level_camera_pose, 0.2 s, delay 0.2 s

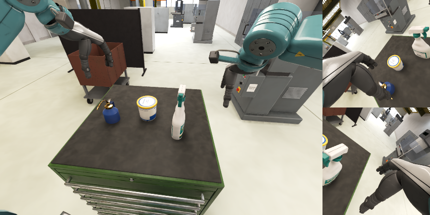R 215 238 371, 0 100 0, 32 0 95, 96, tips 15 -12 123, 21 106 124, 4 106 125. L -204 170 419, -1 100 1, -39 1 -92, 82, tips 15 2 124, 21 -95 126, 4 -96 125. Camera 527, 0 63 78, 100 0 0
R554560343500600500532500595096t500500500i500500500m500500500 L449542355499600501461501408082t500500500i500500500m500500500

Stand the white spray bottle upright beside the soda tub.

L464544356498600504436502423070t500490500i500505500m500504500
